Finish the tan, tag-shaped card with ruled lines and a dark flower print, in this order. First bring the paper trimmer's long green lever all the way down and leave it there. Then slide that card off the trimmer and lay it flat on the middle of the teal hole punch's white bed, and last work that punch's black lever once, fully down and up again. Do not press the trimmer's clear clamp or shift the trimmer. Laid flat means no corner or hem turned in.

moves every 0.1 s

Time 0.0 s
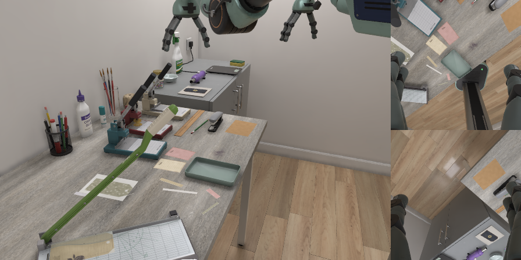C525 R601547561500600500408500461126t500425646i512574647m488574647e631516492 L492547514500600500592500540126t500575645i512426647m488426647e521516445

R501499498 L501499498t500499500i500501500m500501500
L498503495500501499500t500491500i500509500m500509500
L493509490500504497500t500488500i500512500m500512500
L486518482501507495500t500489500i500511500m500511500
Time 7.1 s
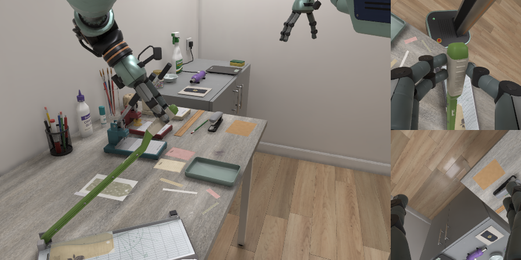C525 R601547561500600500408500461126t500425646i512574647m488574647e631515492 L481568411558580485510475404020t500519646i512482647m488483647e475491351

L509507500499500503500
L517517502498500507500
L525528504497500510500
L528536506496500512500
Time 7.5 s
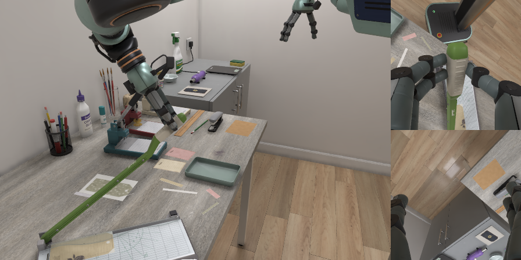C525 R601547561500600500408500461126t500425646i512574647m488574647e631515492 L487575413551584483512474404020t500519645i512482647m488483647e479502349

L529541507495500514500
L527543506495500515500
L525545506495500514500
L522546505495500514500
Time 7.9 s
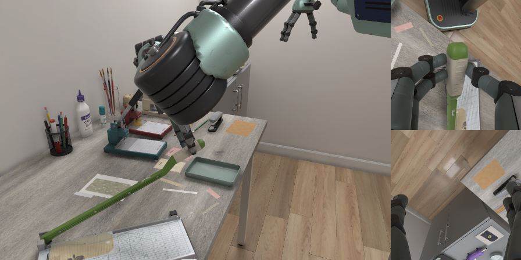C525 R601547561500600500408500461126t500425646i512574647m488574647e631515492 L497593416534592478518471406020t500519645i512482647m488483647e497533352

L520548504495500514500
L517548503495500514500
L514547502495500514500
L512544501496501513500
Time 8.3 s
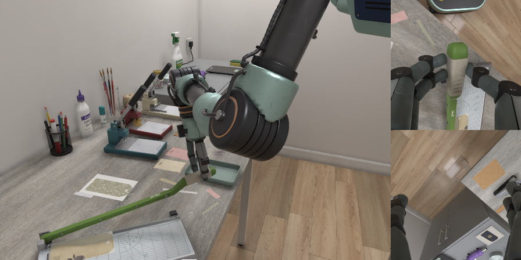C525 R601547561500600500408500461126t500425646i512574647m488574647e631515492 L504613418516595471525468408020t500519645i512482647m488483647e522552360

L509537500497501511500
L506528499497501508500
L504522499498500507500
L503517499498500505500
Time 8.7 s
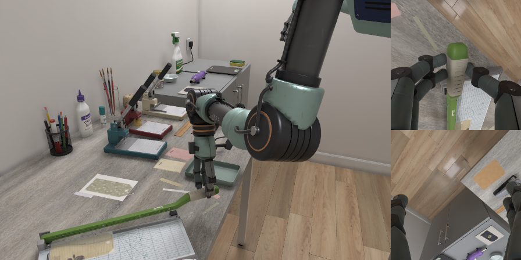C525 R601547561500600500408500461126t500425646i512574647m488574647e630515492 L506626419503594467528468410020t500519645i512482647m488483647e536557366

L502515499499500504500
L502511499499500503500
L501505498
hold
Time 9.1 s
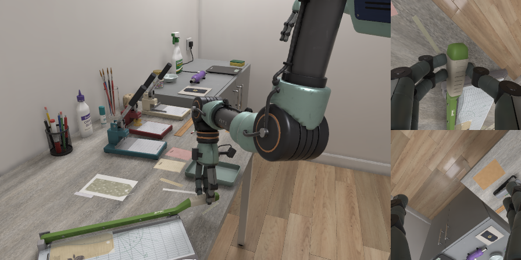C525 R601547561500600500408500461126t500425646i512574647m488574647e631515492 L507630419499594466530468410020t500519645i512482647m488483647e539558368

hold
L501500498t500495499i500505499m500504499
L501499498t500501500i500501500m500501500
L501498498t500502500i500498500m500498500
L501496498t500503500i500497500m500497500
L500489499t500503500i500496500m500496500
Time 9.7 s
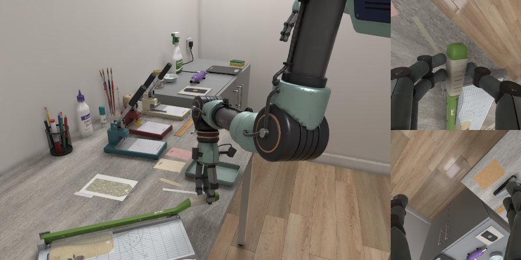C525 R601547561500600500408500461126t500425646i512574647m488574647e631515492 L507630419499594466530468410024t500521646i512479647m488480647e539558367

L500480500t500507500i500493500m500492500
L499472500t500509499i500491499m500490499
L495469498502498502500i500493499
L483477491505491508500t500504500
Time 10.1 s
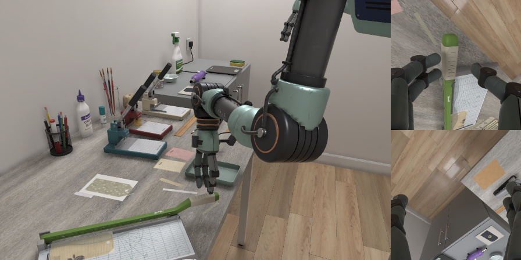C525 R601547561500600500408500461126t500425646i512574647m488574647e631515492 L506619419498594467531469410041t500529645i512471647m488472646e537557365

L471486482508483513500m500498500
L462495475511478517500
L457500472513476519500
L457503473513475520500
